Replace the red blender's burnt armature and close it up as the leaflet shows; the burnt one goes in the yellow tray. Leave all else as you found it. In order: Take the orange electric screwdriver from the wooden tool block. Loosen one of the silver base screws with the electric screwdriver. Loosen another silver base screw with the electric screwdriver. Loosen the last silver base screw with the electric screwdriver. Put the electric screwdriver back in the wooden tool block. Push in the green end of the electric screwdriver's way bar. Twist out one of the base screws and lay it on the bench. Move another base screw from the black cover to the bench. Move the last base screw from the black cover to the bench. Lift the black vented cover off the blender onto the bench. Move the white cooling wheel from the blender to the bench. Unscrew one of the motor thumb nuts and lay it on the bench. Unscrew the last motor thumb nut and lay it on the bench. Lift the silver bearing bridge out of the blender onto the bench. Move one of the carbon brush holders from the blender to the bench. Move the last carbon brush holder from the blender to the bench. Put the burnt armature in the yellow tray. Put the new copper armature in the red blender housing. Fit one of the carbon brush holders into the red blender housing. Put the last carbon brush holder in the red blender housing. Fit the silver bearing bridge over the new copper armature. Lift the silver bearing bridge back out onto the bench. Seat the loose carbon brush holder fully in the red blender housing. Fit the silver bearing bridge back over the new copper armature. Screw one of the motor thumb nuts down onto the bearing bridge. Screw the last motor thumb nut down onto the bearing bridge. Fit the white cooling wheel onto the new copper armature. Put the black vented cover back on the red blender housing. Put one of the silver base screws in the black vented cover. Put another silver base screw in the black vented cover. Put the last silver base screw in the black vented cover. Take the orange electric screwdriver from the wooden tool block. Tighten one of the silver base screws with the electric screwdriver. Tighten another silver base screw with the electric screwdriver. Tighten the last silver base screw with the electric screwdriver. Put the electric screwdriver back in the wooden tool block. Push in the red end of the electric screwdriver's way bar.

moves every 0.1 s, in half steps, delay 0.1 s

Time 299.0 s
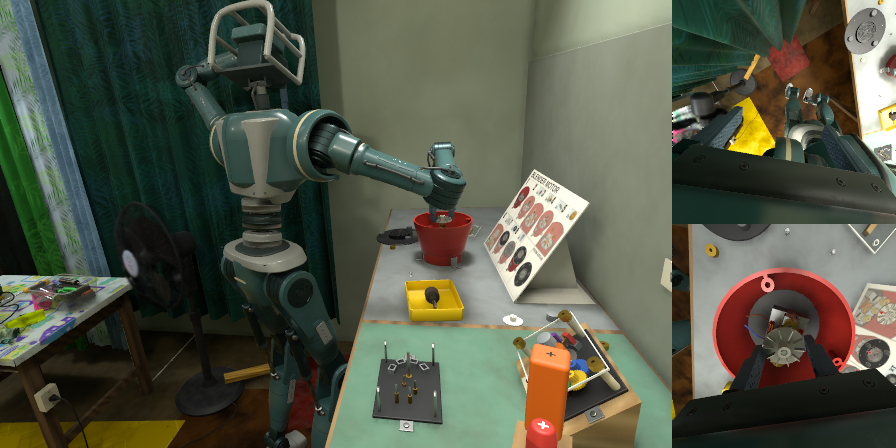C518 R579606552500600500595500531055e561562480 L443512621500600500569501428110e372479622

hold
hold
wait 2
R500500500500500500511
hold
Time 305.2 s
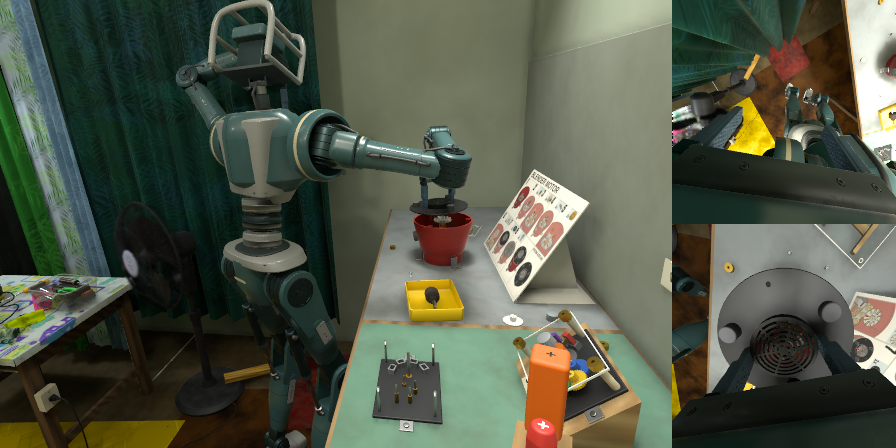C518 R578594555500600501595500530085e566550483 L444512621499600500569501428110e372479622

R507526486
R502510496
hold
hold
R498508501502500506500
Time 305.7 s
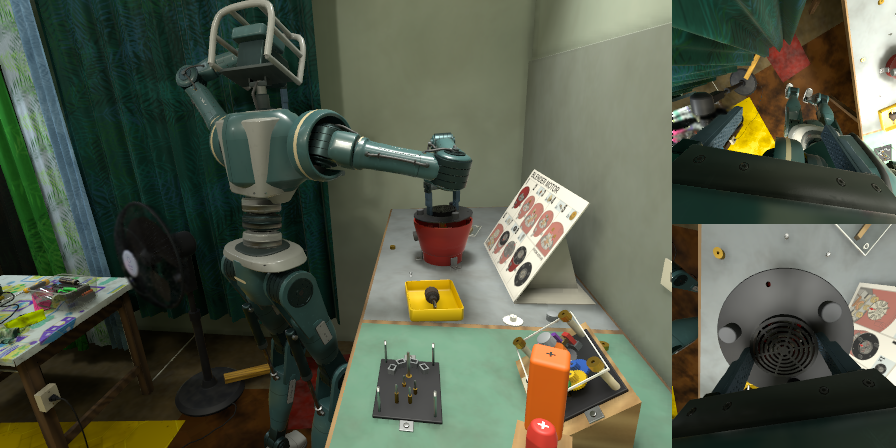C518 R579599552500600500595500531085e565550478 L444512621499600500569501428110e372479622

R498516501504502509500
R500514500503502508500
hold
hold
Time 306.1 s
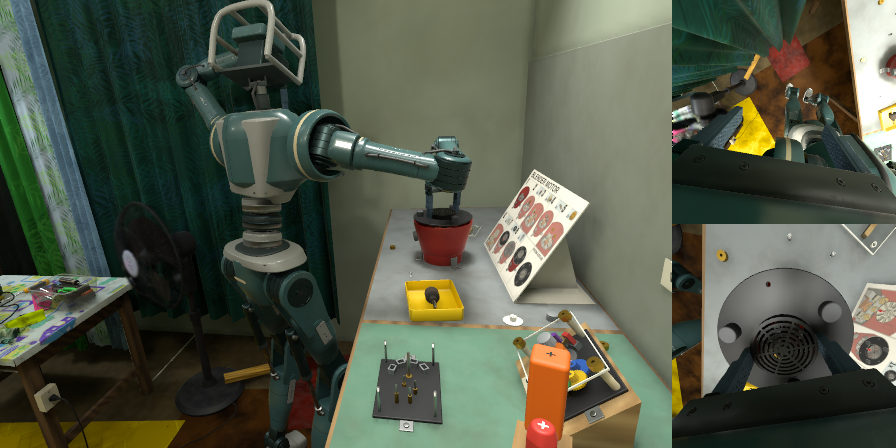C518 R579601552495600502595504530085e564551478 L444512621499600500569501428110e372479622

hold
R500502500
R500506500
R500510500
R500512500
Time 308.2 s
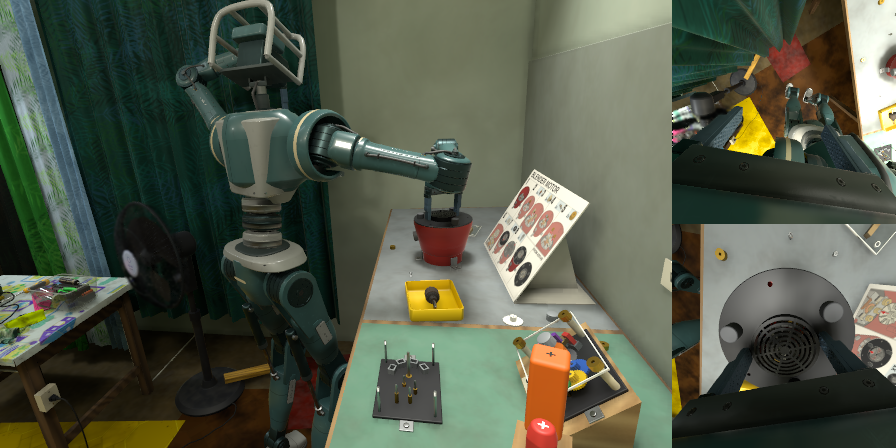C518 R579603552496600502595503531097e564552478 L444512621499600500569501428110e372479622

hold
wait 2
R501472504500502500500
R500448514500506500500
R498452547500514500500
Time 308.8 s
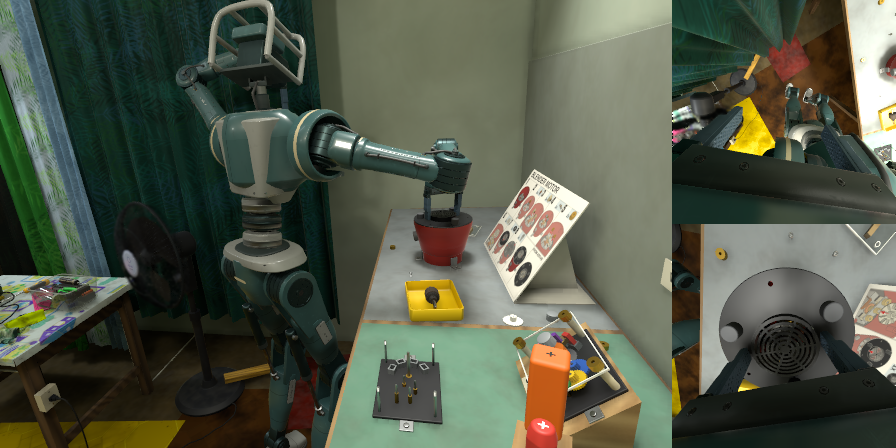C518 R579601552496600502595503531097e564551478 L444512621499600500569501428110e372479622

R495480583499520498500
R496506603499524498500
R496524606499526498481
R495540597499526498500
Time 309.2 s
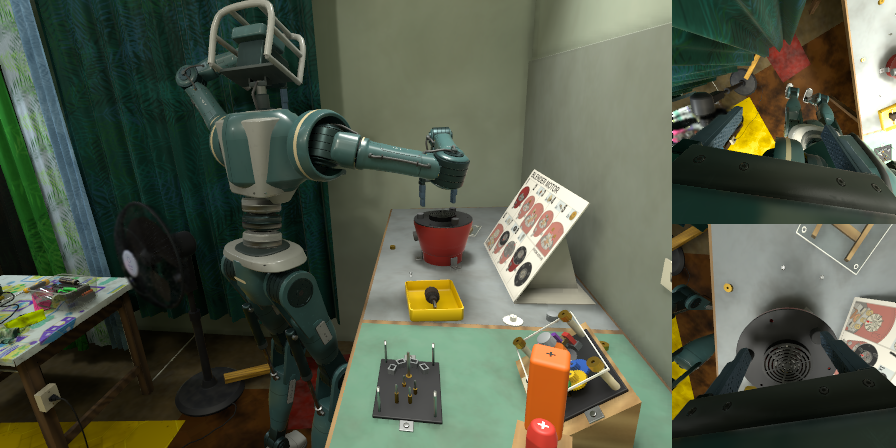C518 R578596567497600502598503518097e567553493 L444512621499600500569501428110e372479622

R496554592499526498465
R497572579499526498500
R498586566499524498463
R499598546499524496500
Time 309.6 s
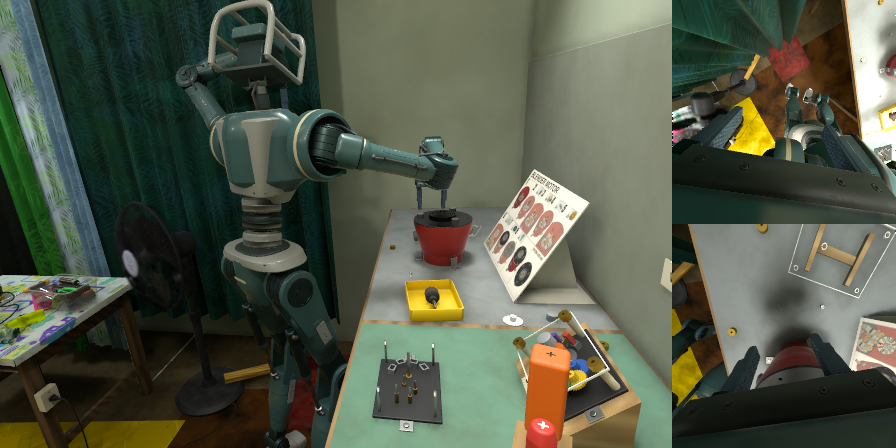C518 R578607586497600501600503499067e565558512 L444512621499600500569501428110e372479622

R500600529501524497462
R502590513501522497500
R502572506501516497500
R499540503
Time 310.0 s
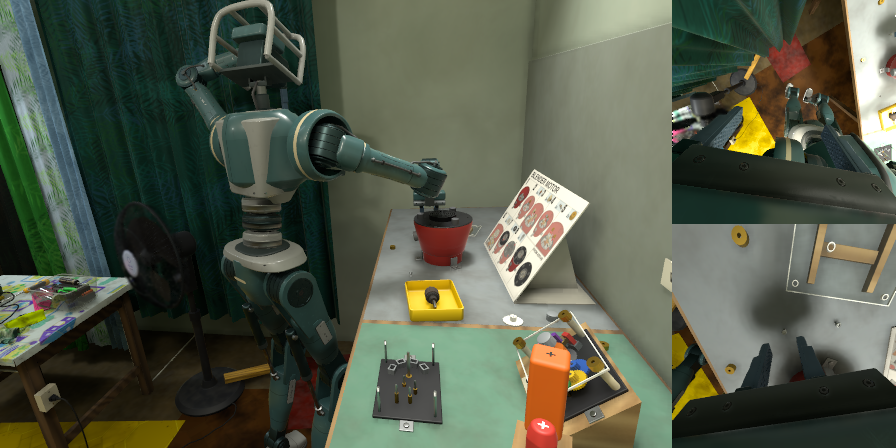C518 R578628593499600500598501481026e559566521 L444512621499600500569501428110e372479622

R500514500500502500500
hold
hold
R499514498
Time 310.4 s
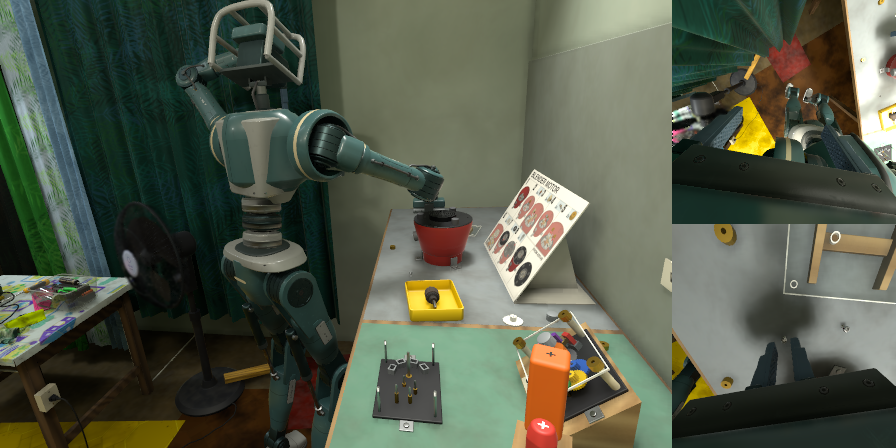C518 R577631593500600500598500479020e559567521 L444512621499600500569501428110e372479622

R501528497500502500500
R499532498
R501522502
R500512500
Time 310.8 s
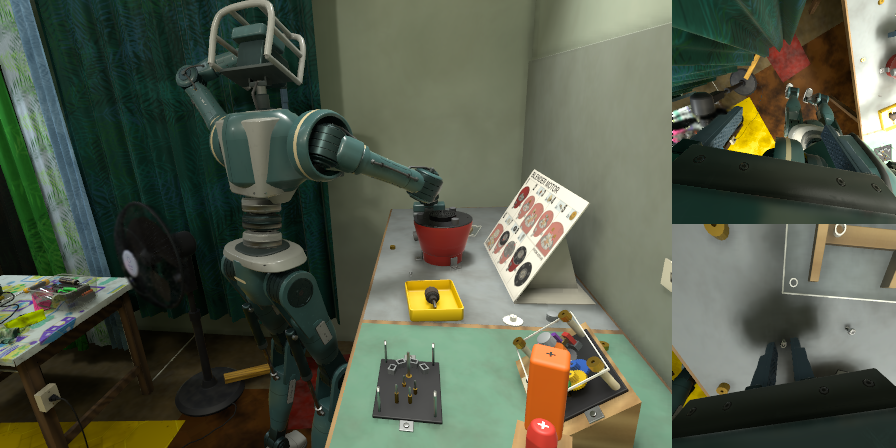C518 R577636593500600500598500478020e558568522 L444512621499600500569501428110e372479622

hold
hold
R500498500500500500480
hold
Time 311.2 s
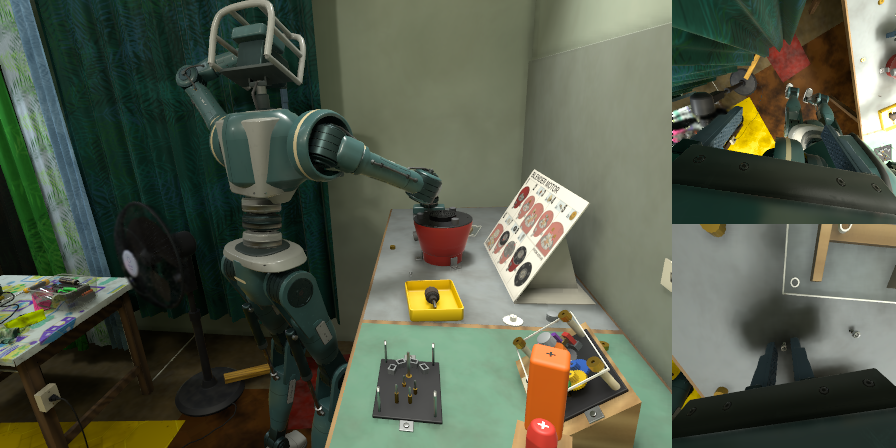C518 R577637593500600500598500478020e557569522 L444512621499600500569501428110e372479622

hold
hold
hold
hold
R500476500
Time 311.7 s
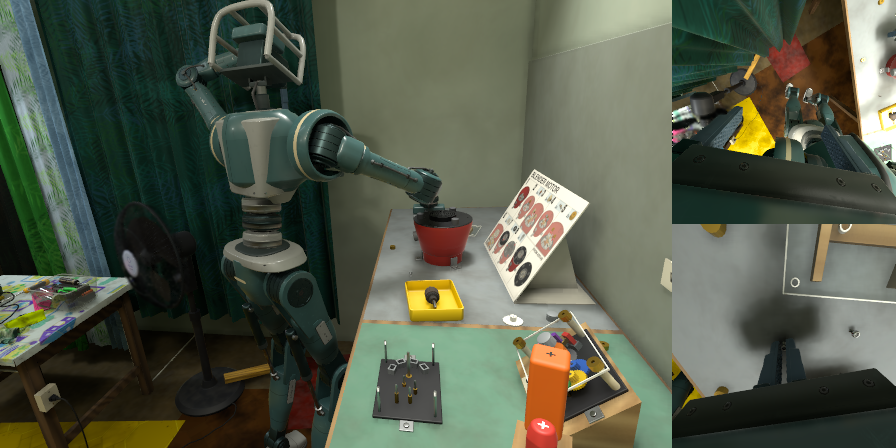C518 R577637593500600500598500478008e557569522 L444512621499600500569501428110e372479622

R502450499
R501422494
R497406488500498500500
R496398479
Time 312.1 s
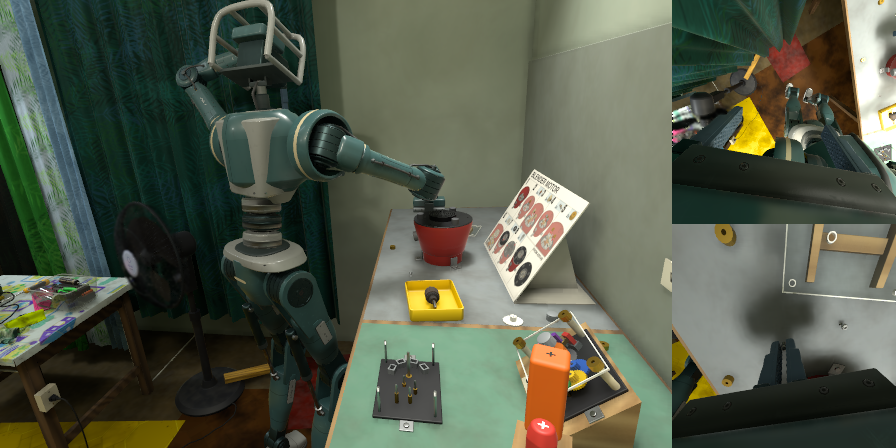C518 R577628593500600500598500478008e560566520 L444512621499600500569501428110e372479622

R493400468
R494408454
R492416441
R488430427
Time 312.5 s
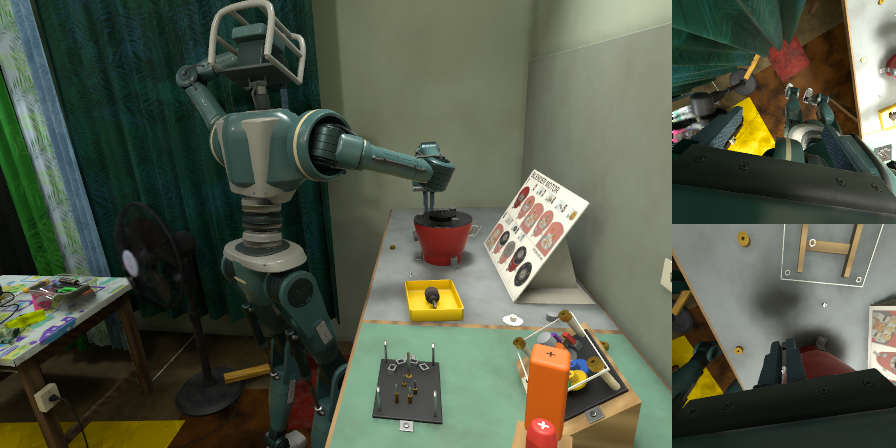C518 R576605585500600501598500479008e566557509 L444512621499600500569501428110e372479622

R485448423
R487488441
R492520467
R498526487
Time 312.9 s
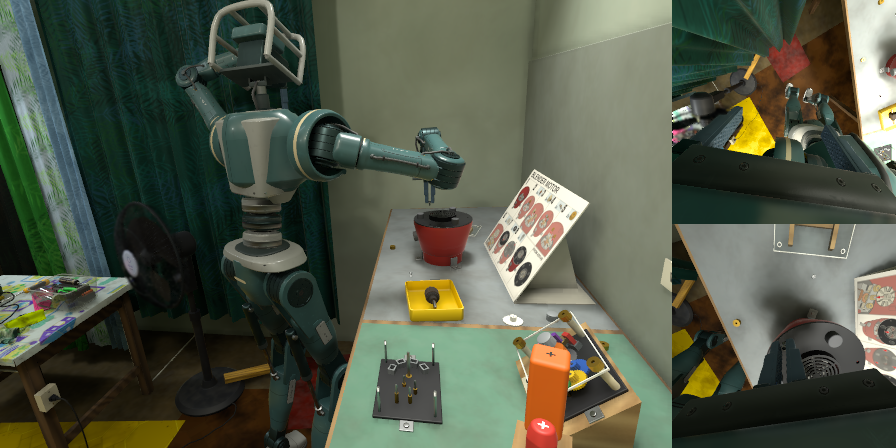C518 R574596572500600501598500479008e567554498 L444512621499600500569501428110e372479622

hold
R500502500
hold
hold
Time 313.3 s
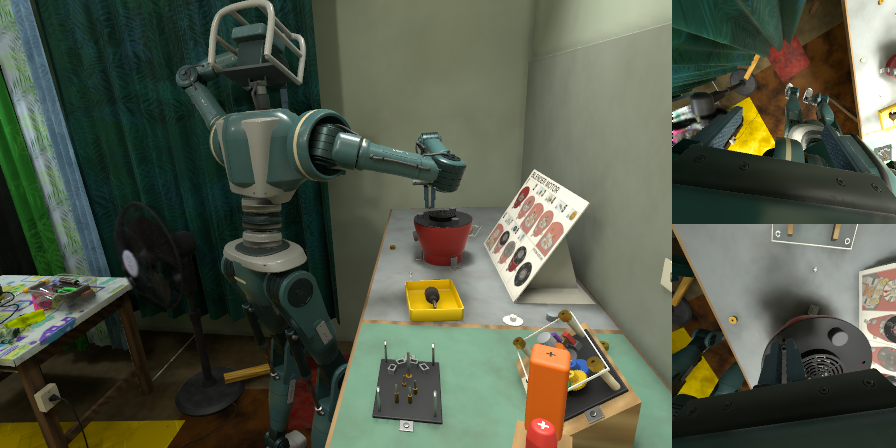C518 R573600571500600500598500479008e566555496 L444512621499600500569501428110e372479622

hold
R500502500
R501506502
R503510501
R500510500
R500510500
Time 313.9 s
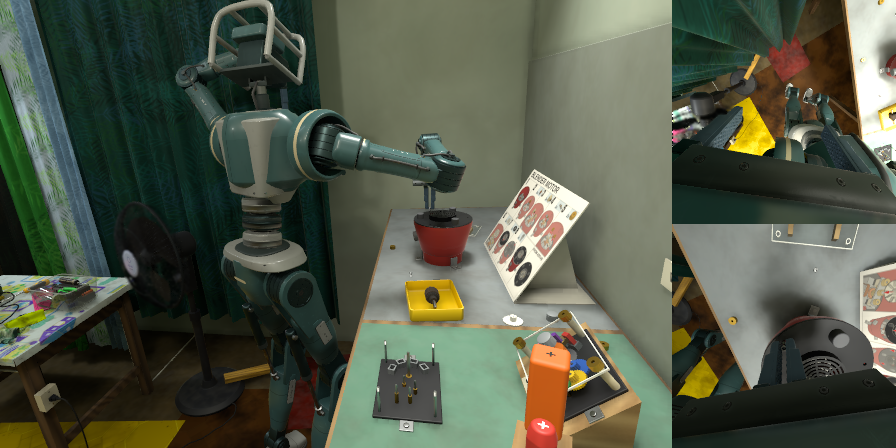C518 R573601571500600500598501479008e566556497 L444512621499600500569501428110e372479622

R500510500
R500510500
R500510500
R500510500
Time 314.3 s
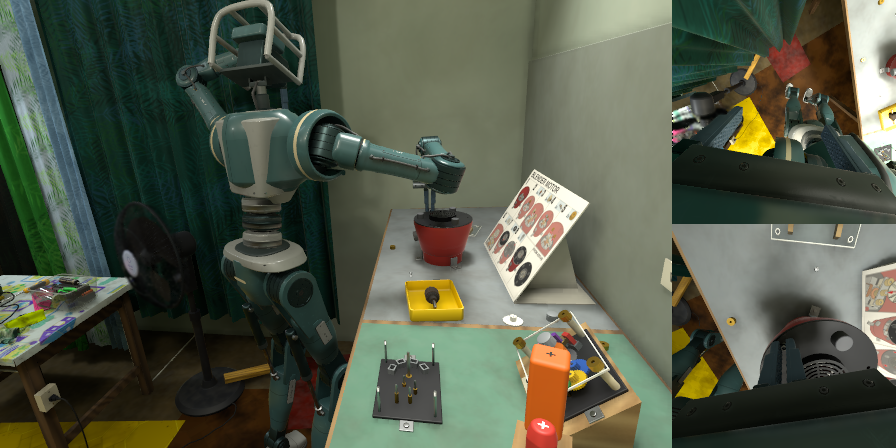C518 R573603571500600500598500479008e566557496 L444512621499600500569501428110e372479622

R500500500
hold
hold
hold
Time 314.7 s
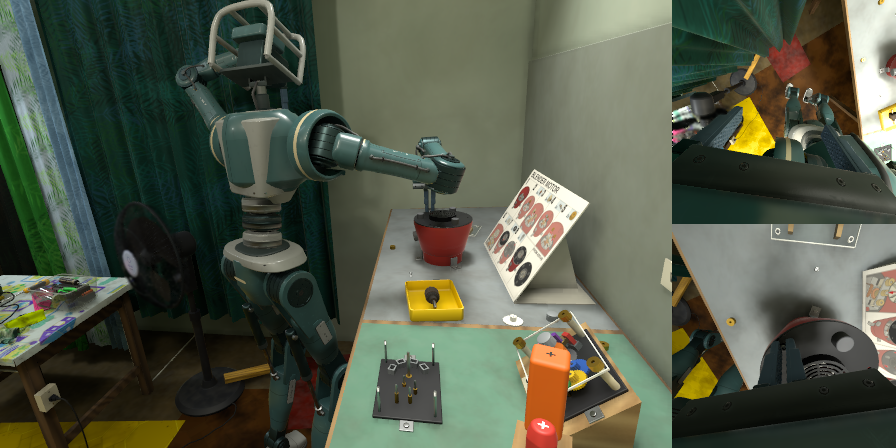C518 R573603571500600500598500479008e566557496 L444512621499600500569501428110e372479622

hold
hold
R500500500500500500512
hold
hold
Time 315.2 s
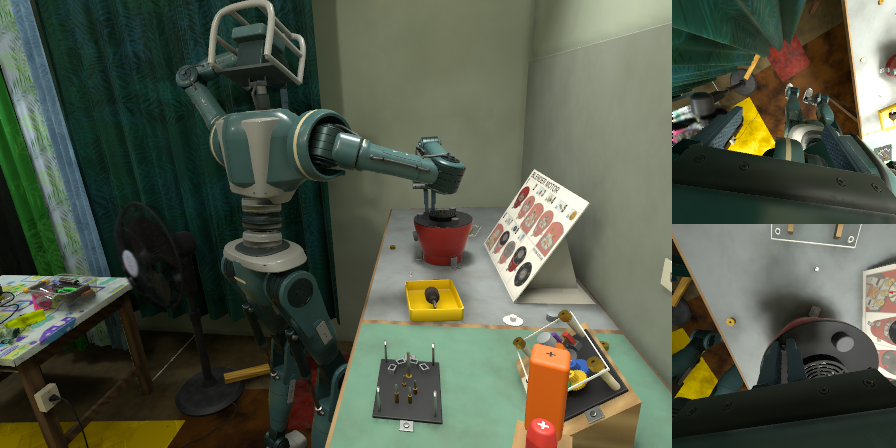C518 R573603571500600500598500479014e566557496 L444512621499600500569501428110e372479622

hold
hold
hold
R512478507
R527462516
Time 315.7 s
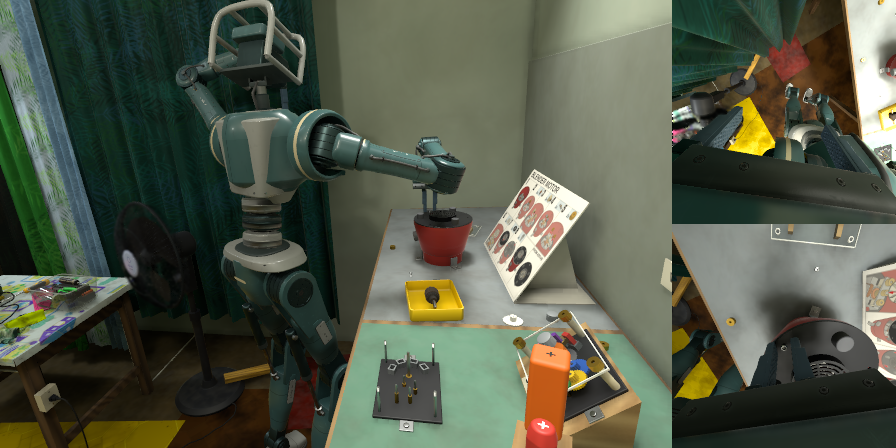C518 R573603571500600500598500479020e566557496 L444512621499600500569501428110e372479622

R554474534
R572504548
R581530554499500498500
R578548549
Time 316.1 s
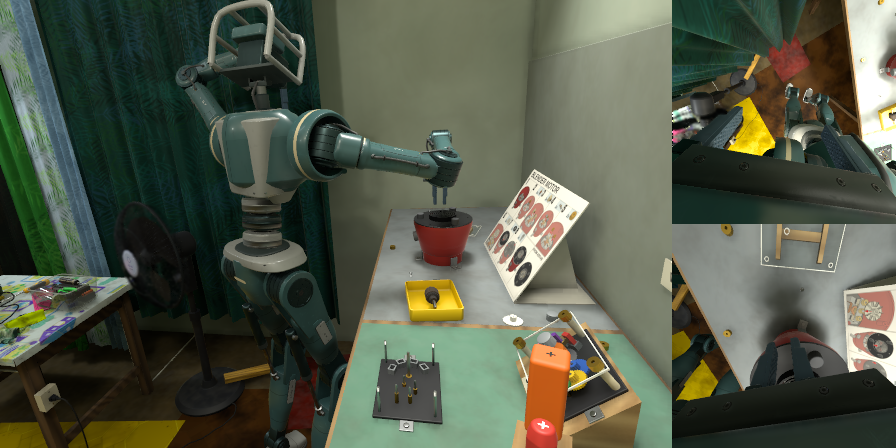C518 R585600578499600500598501479020e567554504 L444512621499600500569501428110e372479622

R565566541
R550584532
R533598521
R520600513
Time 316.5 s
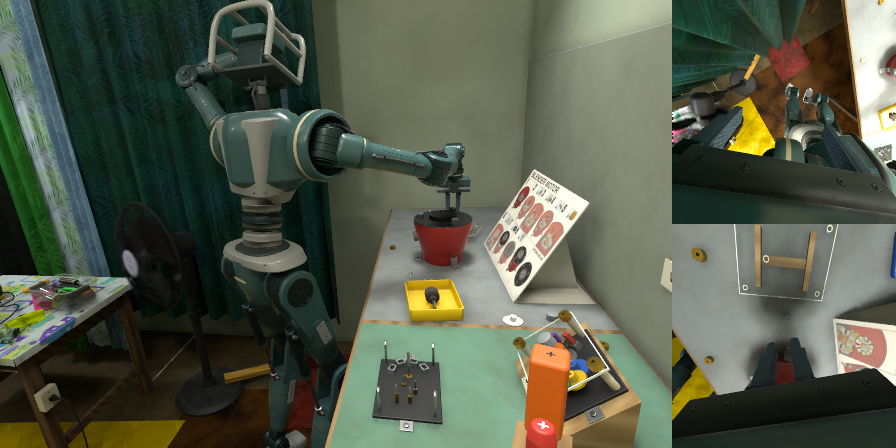C518 R598614586500600499598500479020e564556518 L444512621499600500569501428110e372479622

R512588507502502499500
R505568504
R501538502
hold
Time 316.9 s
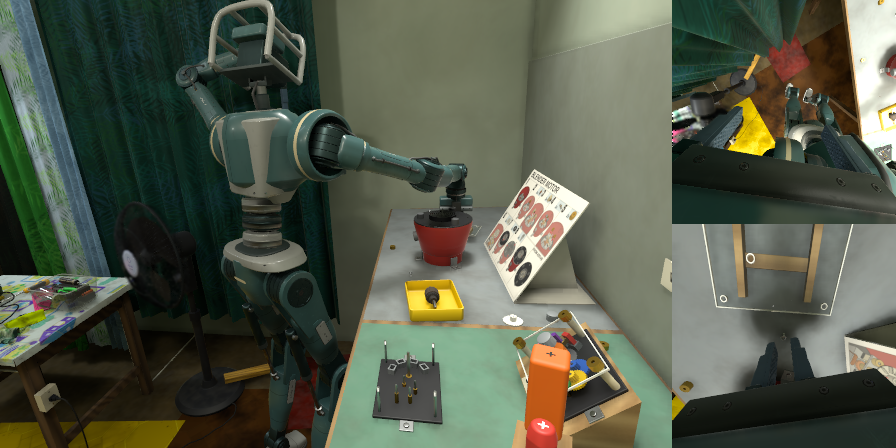C518 R600631587500600500598500478020e560562525 L444512621499600500569501428110e372479622

hold
hold
R500516500
R500530500
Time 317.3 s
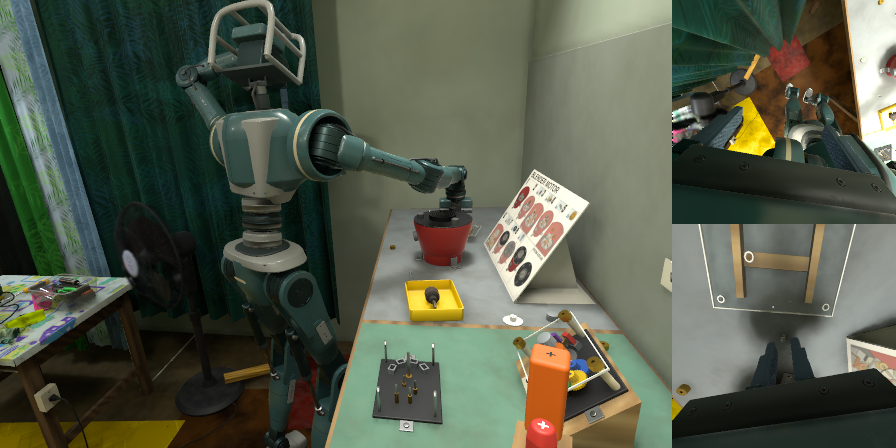C518 R600631587500600500598500478020e560562525 L444512621499600500569501428110e372479622

R498530501
R500520500
R500512500
hold
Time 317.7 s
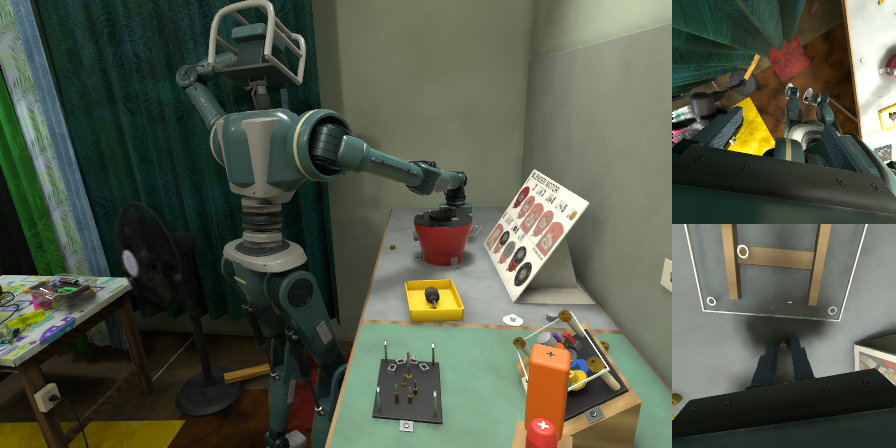C518 R600637587500600500598500478020e558564527 L444512621499600500569501428110e372479622

hold
R500500500500500500480
hold
hold
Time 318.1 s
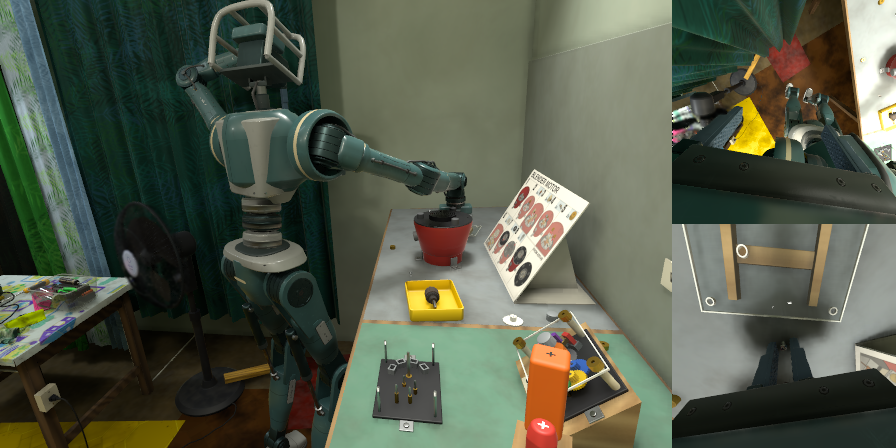C518 R600637587500600500598500478013e558564528 L444512621499600500569501428110e372479622

hold
hold
hold
R500472500
R501442497
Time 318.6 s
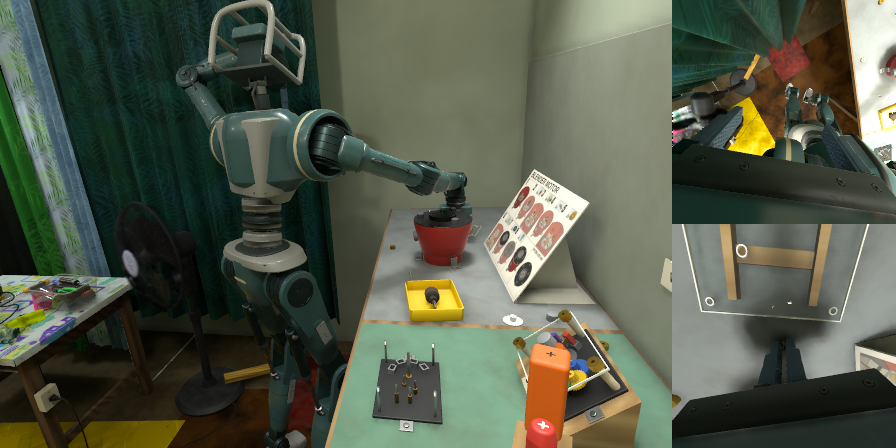C518 R600637587500600500598500478008e558564527 L444512621499600500569501428110e372479622

R500412493
R500396486
R500390474
R499394462498498501500
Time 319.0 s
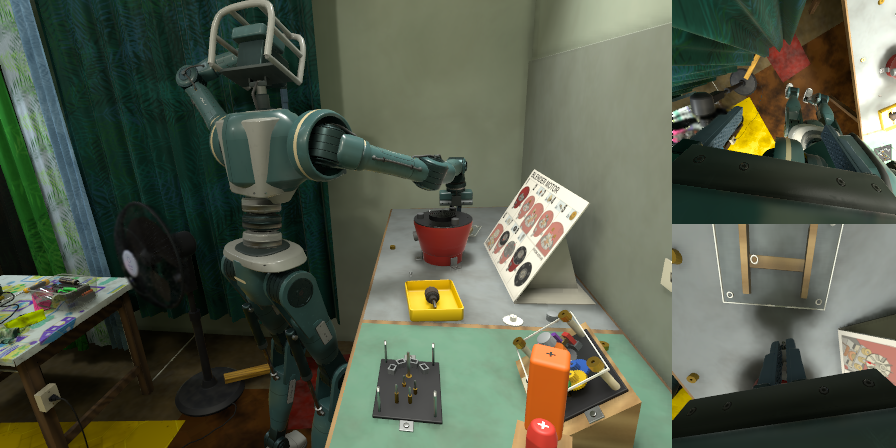C518 R600621586501600500598500478008e563558521 L444512621499600500569501428110e372479622

R499404443
R499416426
R497438408
R497458397
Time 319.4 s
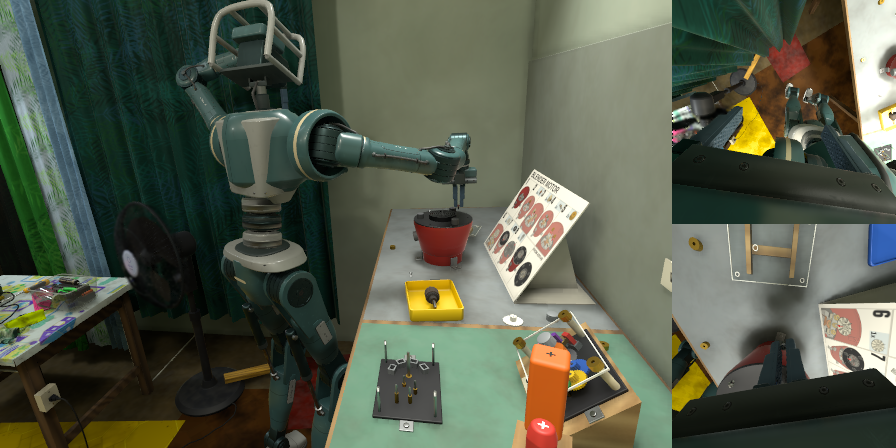C518 R600600575501600500598499479008e567551507 L444512621499600500569501428110e372479622

R495480391
R495496395
R498520425
R501536458
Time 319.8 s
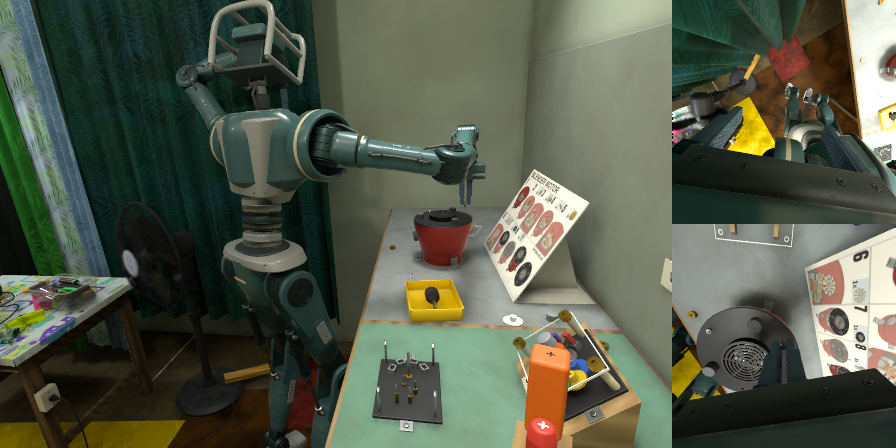C518 R598595553500600500598500479008e567548486 L444512621499600500569501428110e372479622

R499530484
R499512496
hold
hold
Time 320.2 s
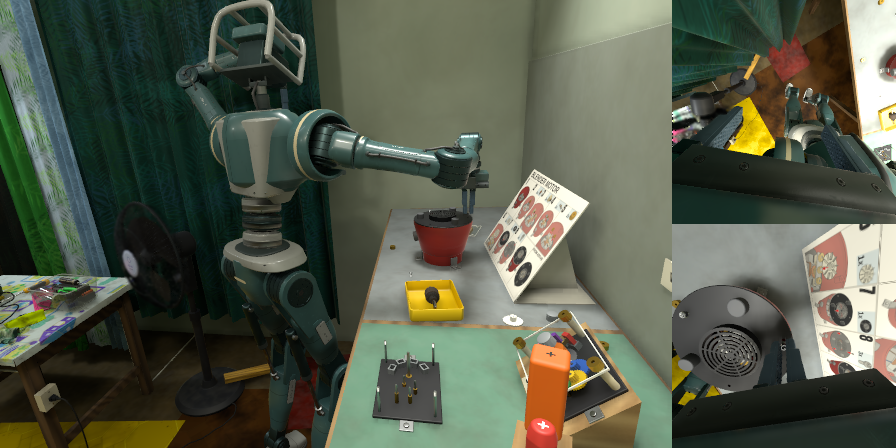C518 R598600547500600500598500479008e565549480 L444512621499600500569501428110e372479622

R501502502
R501506502
R500510500
R500510500
R500510500
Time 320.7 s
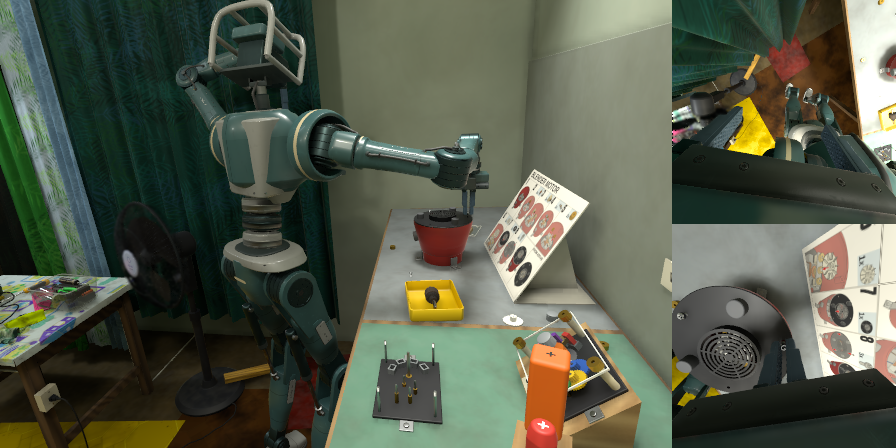C518 R598601548500600500598500479008e565550481 L444512621499600500569501428110e372479622

R500510500
R500510500
R500510500
R502510499
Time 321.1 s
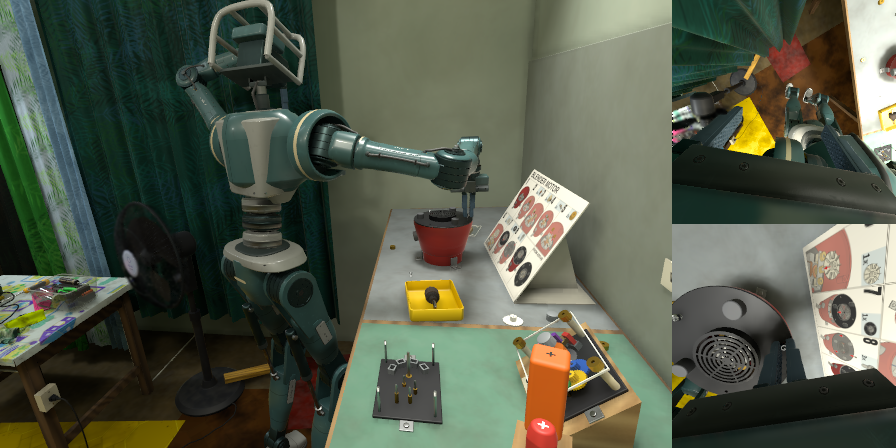C518 R598603548500600500598500479008e565550481 L444512621499600500569501428110e372479622

R500500500
hold
hold
hold
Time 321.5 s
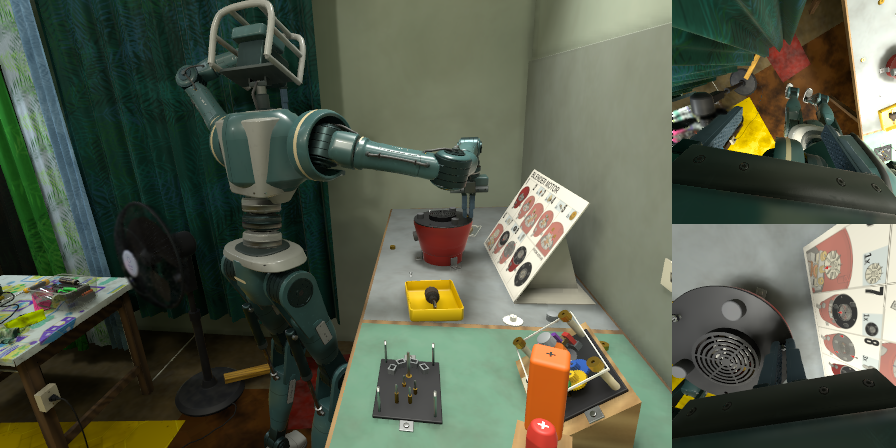C518 R598603548500600500598500479008e565550481 L444512621499600500569501428110e372479622

hold
hold
R502500499500500500512
hold
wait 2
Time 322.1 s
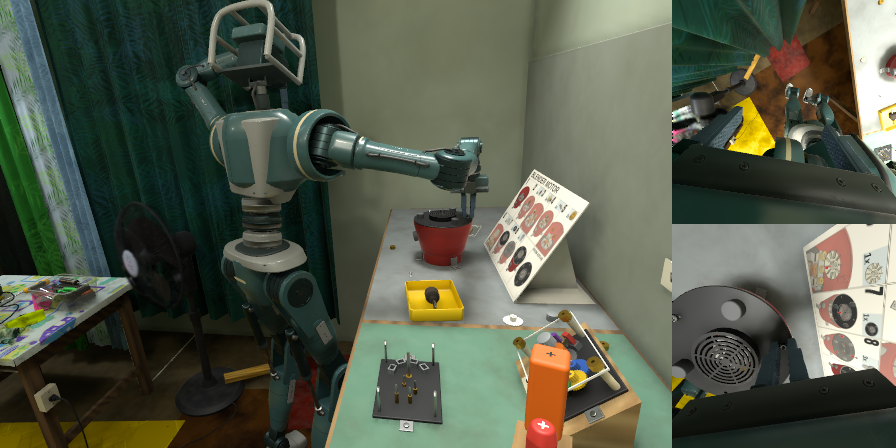C518 R598603548500600500598500479017e565550481 L444512621499600500569501428110e372479622

hold
hold
R488474493500494500500
R471450485500490500500
R442454471500486500500
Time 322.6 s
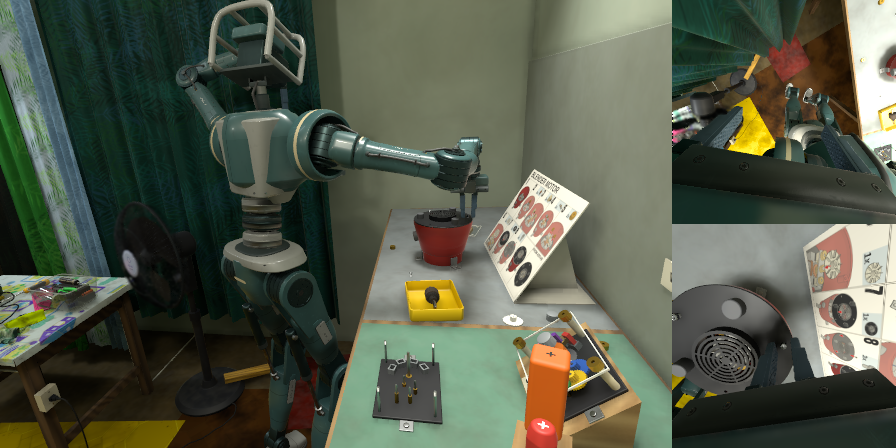C518 R598602547500600500598500480020e565550480 L444512621499600500569501428110e372479622

R418478459500482500500
R403496451500480500500
R402506450500480500500
R402516450499480503500
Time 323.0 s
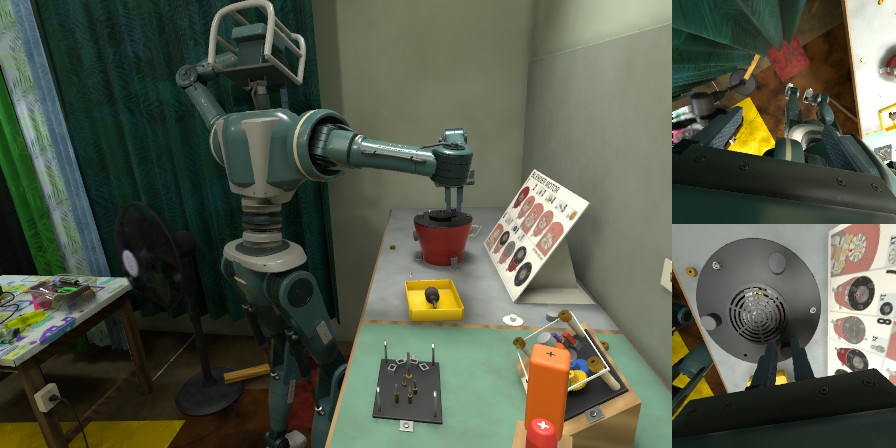C518 R583595540501600500600499492020e561545468 L444512621499600500569501428110e372479622

R403524451499480503500
R408538455499480503500
R415552458500480500500
R428570464501480502500
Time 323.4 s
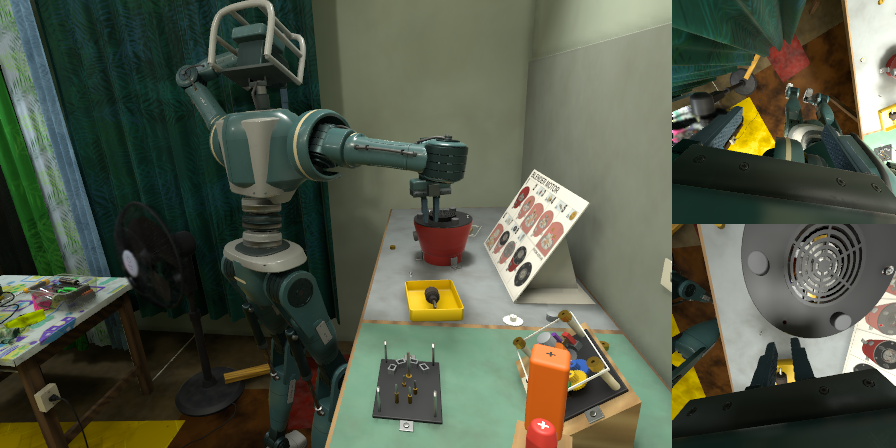C518 R563600530501600500600499507020e555540455 L444512621499600500569501428110e372479622

R442584471501480502500
R458596480501480502500
R472598487500482500500
R484584494500484500500
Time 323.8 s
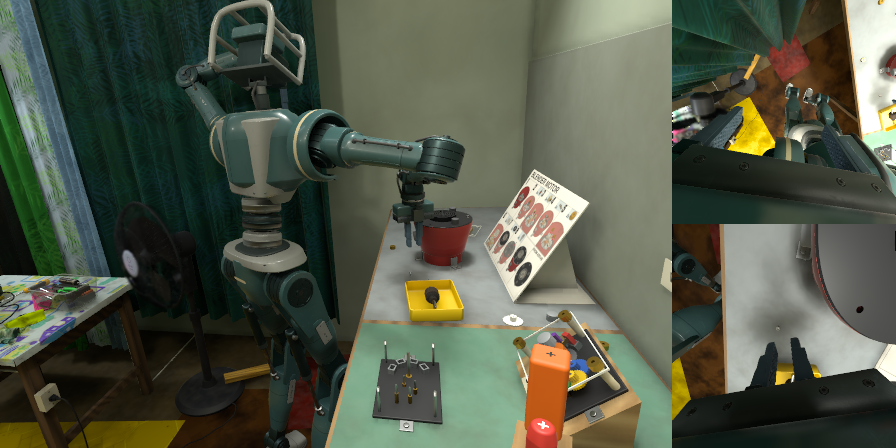C518 R550617523500600500598499522020e552540452 L444512621499600500569501428110e372479622

R492566498500488500500
R497536499500494500500
R500514500
hold
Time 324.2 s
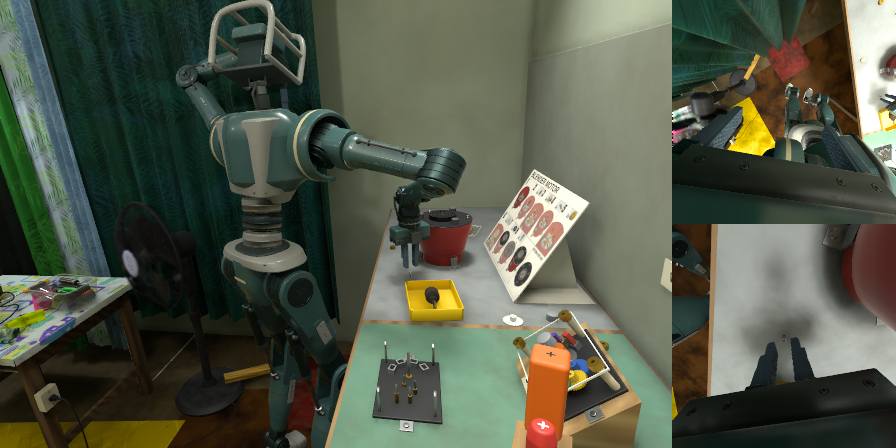C518 R548631523500600500595500530020e553546454 L444512621499600500569501428110e372479622

hold
R500514500
R502528499
R500530500
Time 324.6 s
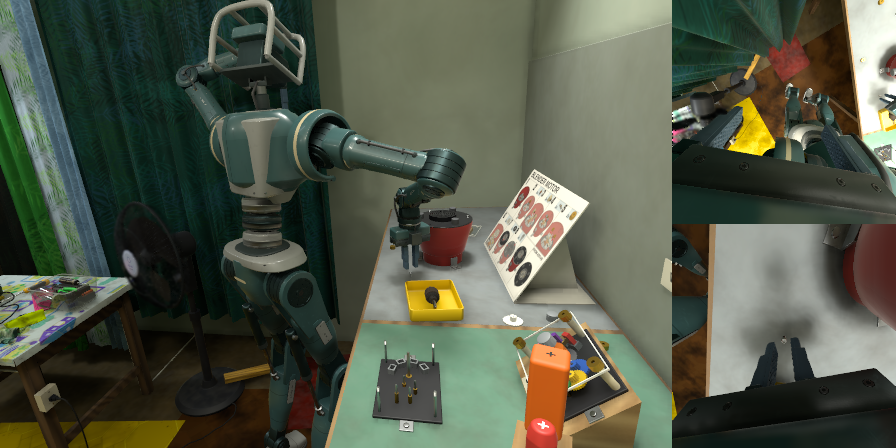C518 R548632523501600500595499530020e553547454 L444512621499600500569501428110e372479622

R500520500
R500510500
hold
hold
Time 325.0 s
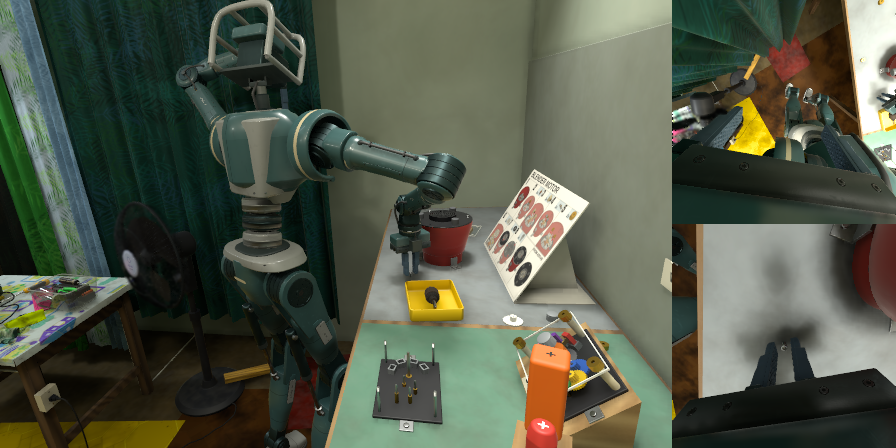C518 R548637522500600500595500530020e553549455 L444512621499600500569501428110e372479622

R500500500500500500480
hold
hold
hold
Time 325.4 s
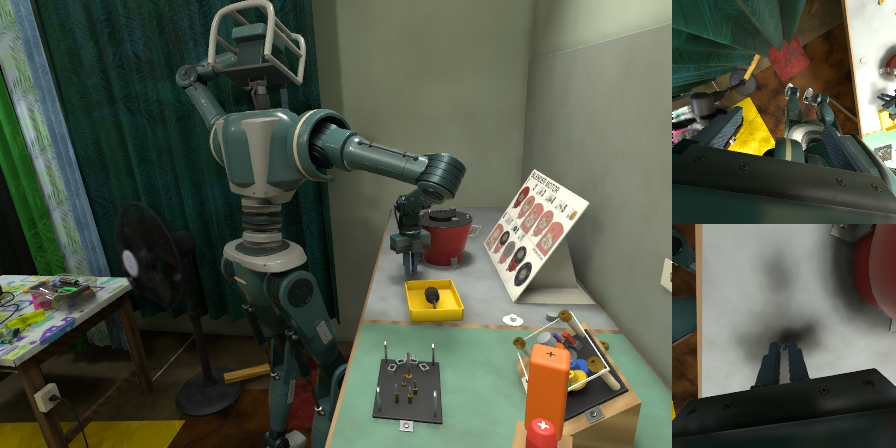C518 R548637522500600500595500530009e553549455 L444512621499600500569501428110e372479622

hold
hold
R500476500500504500500
R501450502500510500500
R506422506500518500500
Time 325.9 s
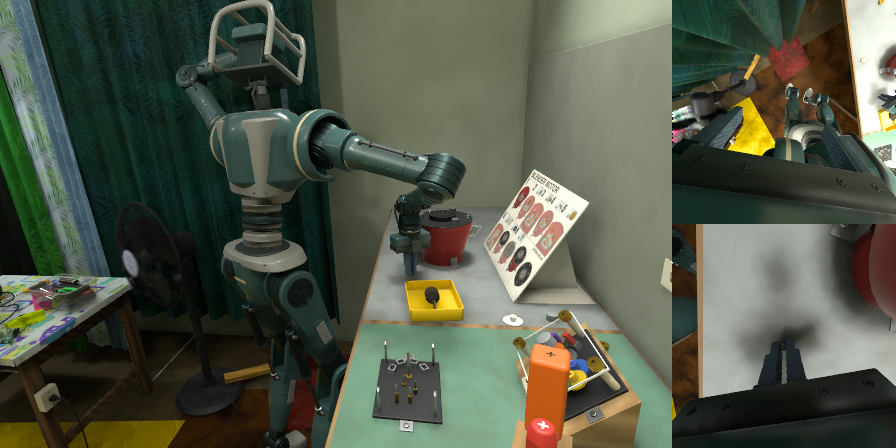C518 R548636522500600500596500529008e553548455 L444512621499600500569501428110e372479622

R511408509498526501500
R520402516498528501500
R529404522500530500500
R540410531500530500500
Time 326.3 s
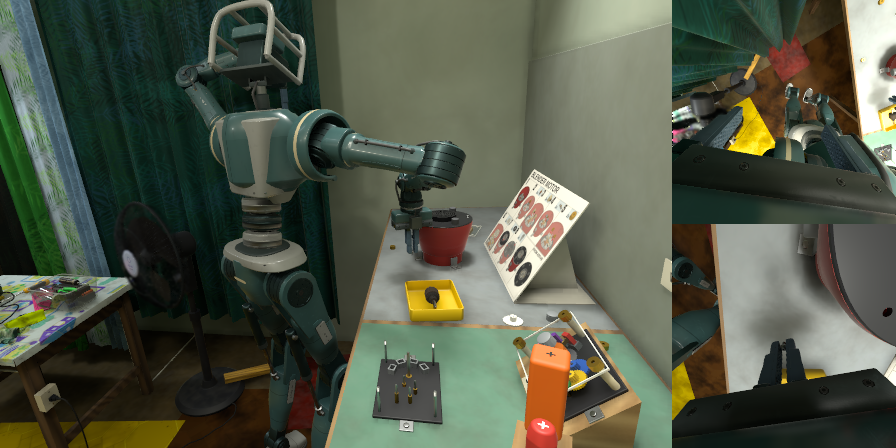C518 R550617524500600500599500513008e553542452 L444512621499600500569501428110e372479622

R550416539500530500500
R555428547498530501500e528512539
R558444548500528500500
R543482536500522500500
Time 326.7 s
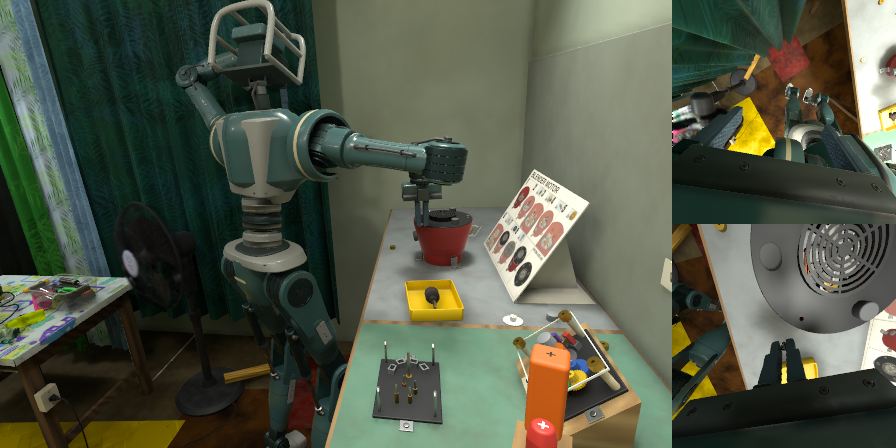C518 R560600532500600500600500491008e556542457 L444512621499600500569501428110e372479622

R525518520500514500500
R510524508
hold
hold
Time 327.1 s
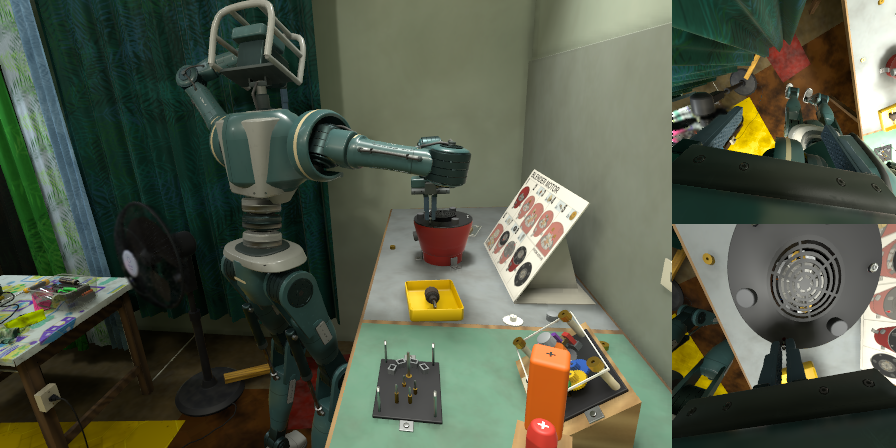C518 R566599537500600500598500480008e559545463 L444512621499600500569501428110e372479622

hold
R500502500
R500506500
R500510500
R500510500
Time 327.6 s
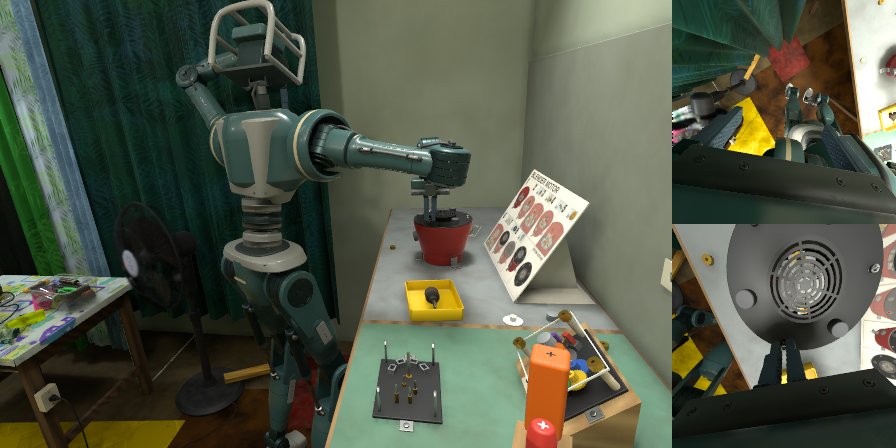C518 R566600537500600500598500480008e559545463 L444512621499600500569501428110e372479622

R500510500
R500510500
R500510500
R500510500
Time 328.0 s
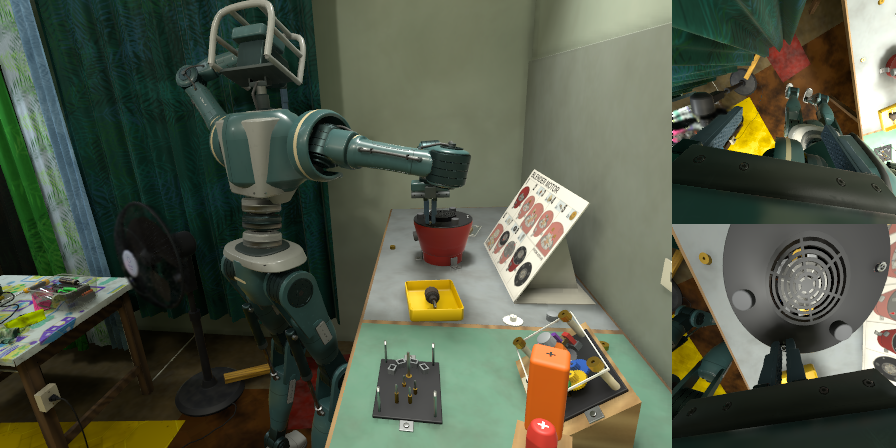C518 R566602537500600500598500480008e559545463 L444512621499600500569501428110e372479622

R498510501
R500500500
hold
hold
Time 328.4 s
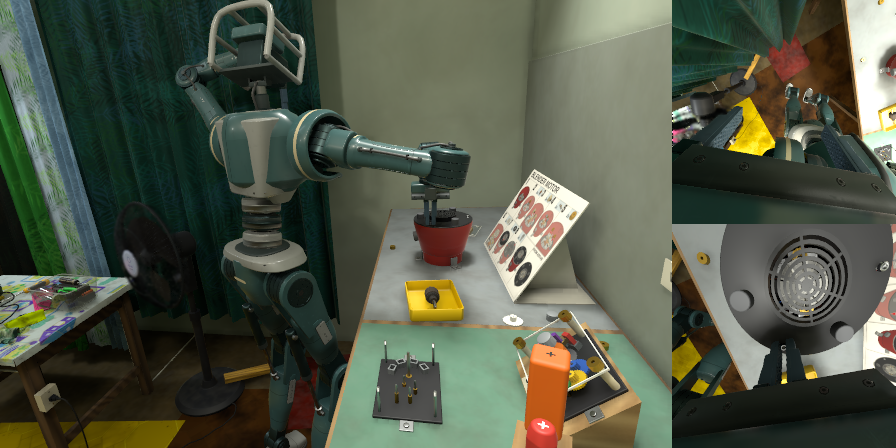C518 R566603537500600500598500480008e559546463 L444512621499600500569501428110e372479622

hold
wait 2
R498500501500502500512
hold
hold
